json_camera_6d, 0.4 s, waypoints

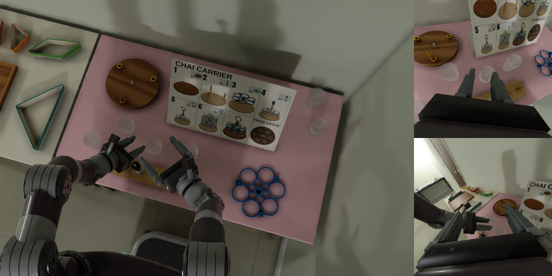R -135 39 1162, -63 -62 46, 77 -56 31, 94. L -236 23 1373, 51 -35 78, 72 67 -17, 37. Base. Camera 1510, 0 -25 -97
{"right": {"position": [-0.135, 0.039, 1.162], "rotation": [-0.066, -0.553, -0.831, 0.773, -0.555, 0.308], "gripper": 0.094}, "left": {"position": [-0.236, 0.023, 1.373], "rotation": [0.467, -0.651, -0.598, 0.720, 0.673, -0.170], "gripper": 0.037}, "base": [0.000, 0.000, 0.000]}

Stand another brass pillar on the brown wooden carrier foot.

{"right": {"position": [-0.135, 0.039, 1.162], "rotation": [-0.066, -0.553, -0.830, 0.773, -0.555, 0.308], "gripper": 0.094}, "left": {"position": [-0.182, 0.093, 1.364], "rotation": [0.530, -0.615, -0.584, 0.646, 0.739, -0.191], "gripper": 0.043}, "base": [0.000, 0.000, 0.000]}
